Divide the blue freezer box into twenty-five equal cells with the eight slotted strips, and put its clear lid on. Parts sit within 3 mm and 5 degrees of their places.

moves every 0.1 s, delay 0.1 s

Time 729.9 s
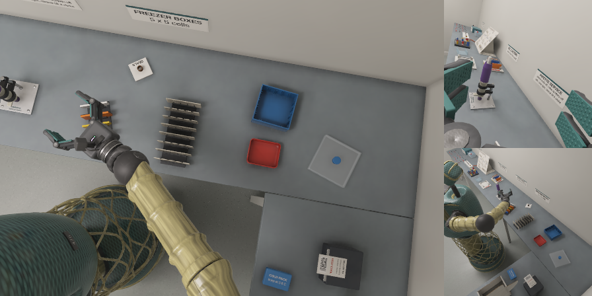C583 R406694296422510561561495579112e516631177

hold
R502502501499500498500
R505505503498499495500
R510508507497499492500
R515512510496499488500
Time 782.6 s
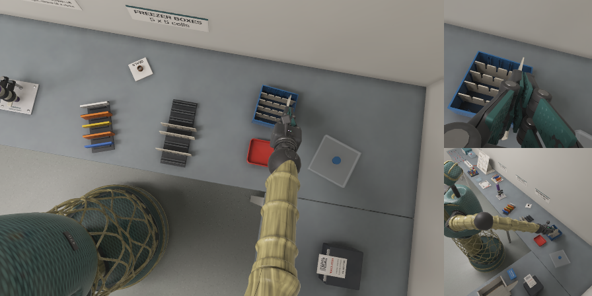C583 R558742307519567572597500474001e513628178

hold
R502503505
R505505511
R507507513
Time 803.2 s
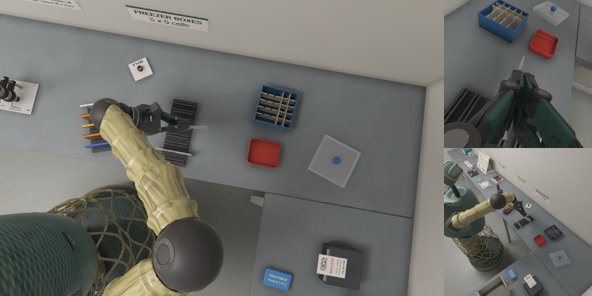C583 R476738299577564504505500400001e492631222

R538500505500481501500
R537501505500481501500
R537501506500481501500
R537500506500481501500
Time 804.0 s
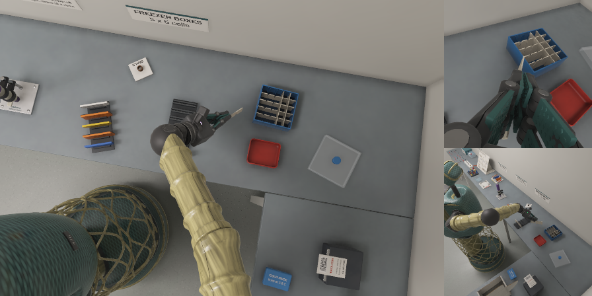C583 R508739304562566543557500418001e511631191

R538502506500481500500
R537502505500481501500
R537503505500481501500
R537503505500481501500
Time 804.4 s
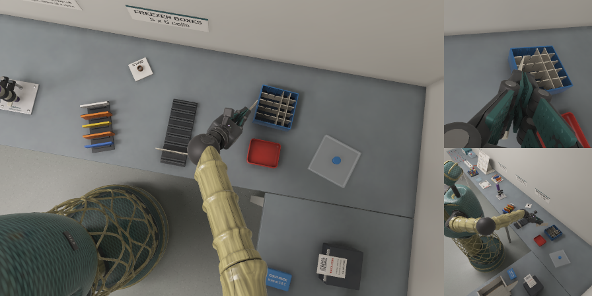C583 R524740306547567557578500437001e518635176

R537504506499481501500
R536505506499482501500e496492498
R533505505500483500500e491486509
R529504504500485500500e485480519
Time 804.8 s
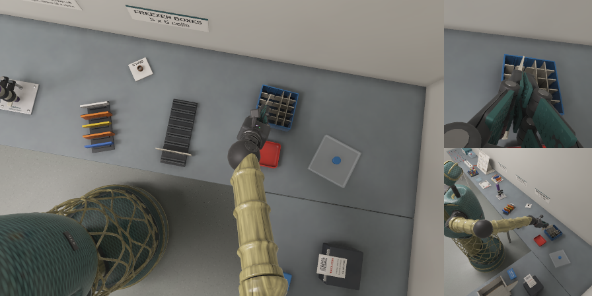C583 R540742309529568567592500461001e519635170

R521502503499489500500
R514501503499493500500
R507499502
R502500500
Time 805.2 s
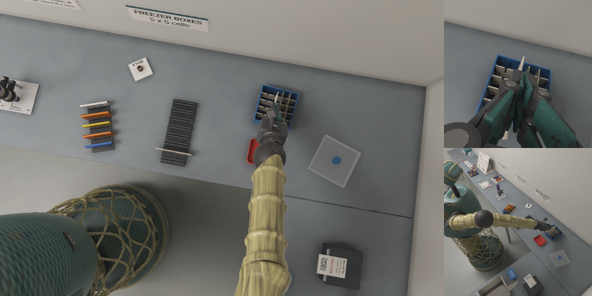C583 R548743310518569571597500475001e512626180

hold
hold
hold
hold
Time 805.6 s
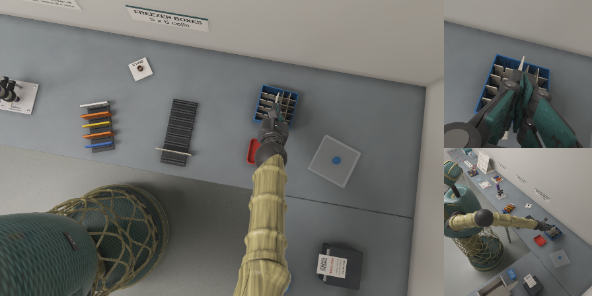C583 R549743310518569570597500475001e511626181

hold
R499499501
hold
hold
hold
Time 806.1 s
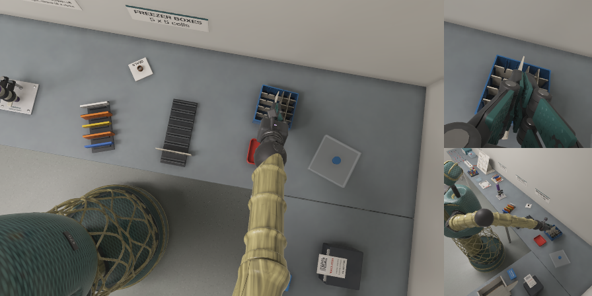C583 R548743310518569570597500475001e511625181

R501502505
R502504511
R502506515
R501507513500499500500
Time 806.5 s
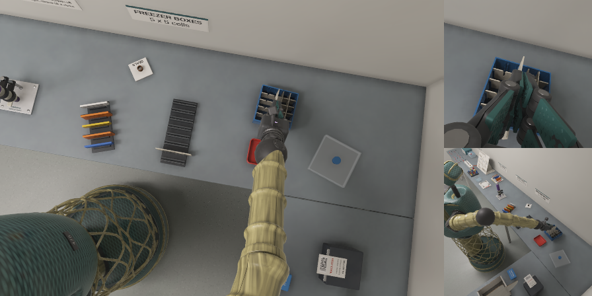C583 R549744313518569570597500475001e510626184

R502507508
R501507504
R500505503
R501502503
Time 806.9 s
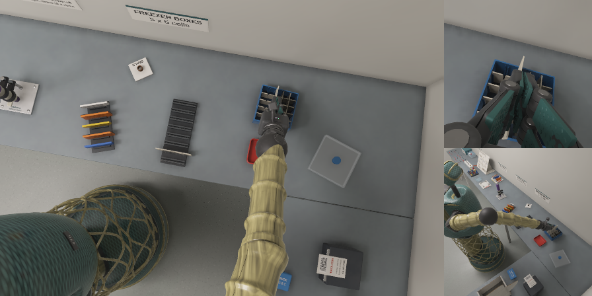C583 R549747316518569571597500476001e510629188

hold
R500500502
R500500502
hold
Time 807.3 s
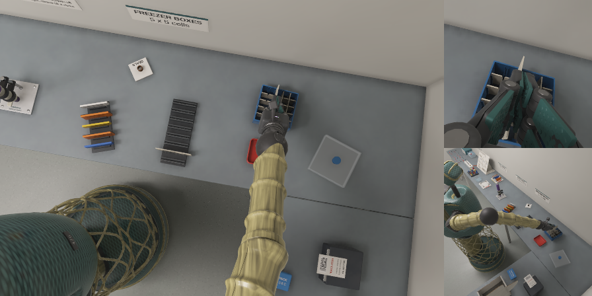C583 R550747317518569571597500476001e510629189

hold
hold
R499502500502500499500
R499503499503501499500
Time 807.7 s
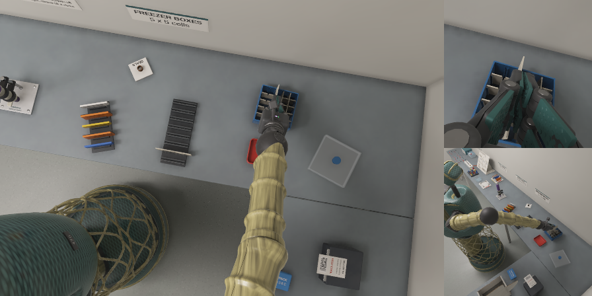C583 R550747318518568571597500476001e510629190

R500504498504500499500
R500504498504499499500
R499505499503500500500
R500505499502500500500
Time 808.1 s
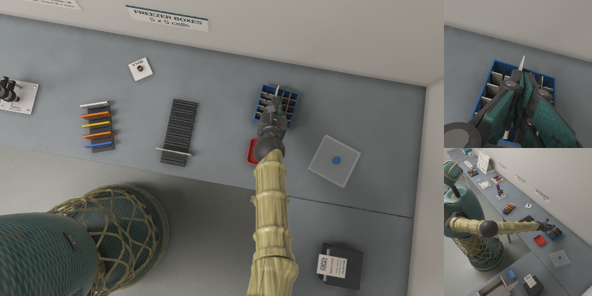C583 R550749317519565574597500475001e520641178

R500508499502500499500
R500512499
R501515499
R500516500
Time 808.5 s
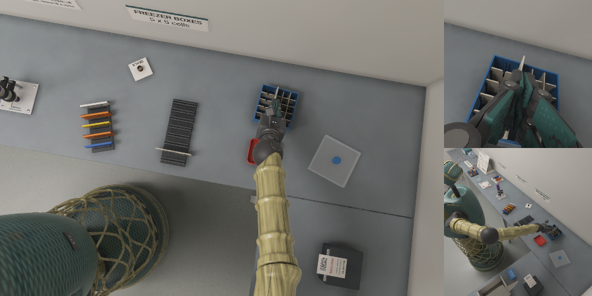C583 R550754316519563575597500475001e525651173

R499514501500500500500
R500510500
R500506500
R499504500
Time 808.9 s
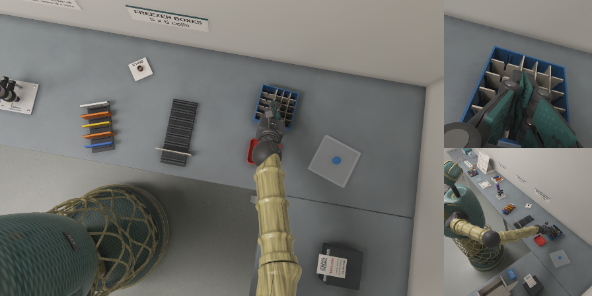C583 R550759316519563575597500475001e528657172

hold
hold
hold
R500502500500500500510
R500502500500500500507
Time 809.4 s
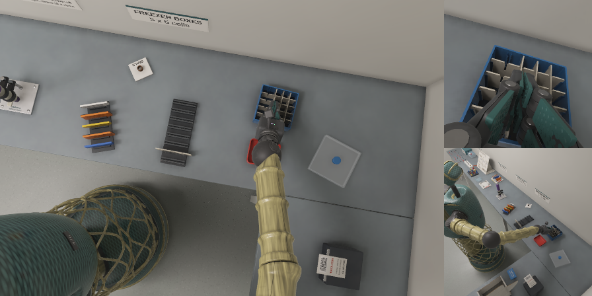C583 R550759316519563575597500475001e528658172

hold
R500501501
hold
hold
